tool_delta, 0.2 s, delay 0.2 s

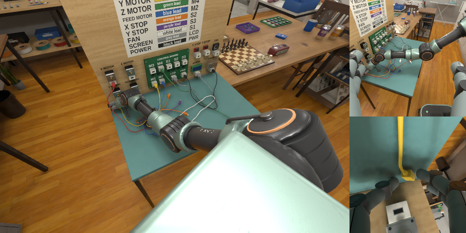R -324 661 600, -55 73 42, -77 -25 -58, 34, tips 0 -22 145, 12 20 146, -12 37 146. L -350 192 113, 70 29 65, 68 0 -73, 126, tips 0 75 145, 12 -74 147, -12 -74 147. Base. Camera 686, 0 78 62, 100 0 0

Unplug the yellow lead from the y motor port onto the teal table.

R503499504500500500491t500503499i500498500m500487500 L500500500 B500500500
